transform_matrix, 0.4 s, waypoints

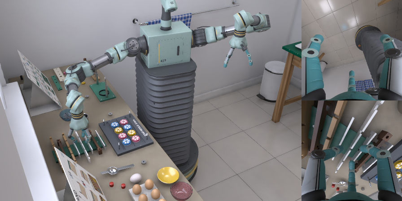R 407 -600 66, 0 0 -100, -17 99 0, 48, tips 0 -32 146, 28 16 147, -28 16 146. L 359 288 354, 0 0 -100, 34 -94 0, 142, tips 0 82 147, 71 -41 147, -71 -41 147. Base. Camera 1765 -642 1200, -79 25 -56, 30 95 -1
right matrix: -0.986 -0.168 -0.002 0.407 -0.168 0.986 0.003 -0.600 0.002 0.004 -1.000 0.066; gripper: 0.048; thumb: 0.000 -0.032 0.146; index: 0.028 0.016 0.147; middle: -0.028 0.016 0.146
left matrix: 0.940 0.340 -0.003 0.359 0.340 -0.940 0.002 0.288 -0.002 -0.002 -1.000 0.354; gripper: 0.142; thumb: 0.000 0.082 0.147; index: 0.071 -0.041 0.147; middle: -0.071 -0.041 0.147
base: 0.000 0.000 0.000

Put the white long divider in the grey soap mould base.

right matrix: -0.985 -0.171 -0.002 0.407 -0.171 0.985 -0.001 -0.600 0.002 0.000 -1.000 0.062; index: 0.028 0.016 0.146; middle: -0.027 0.016 0.146
left matrix: 0.940 0.340 -0.004 0.359 0.340 -0.940 0.001 0.288 -0.003 -0.002 -1.000 0.354
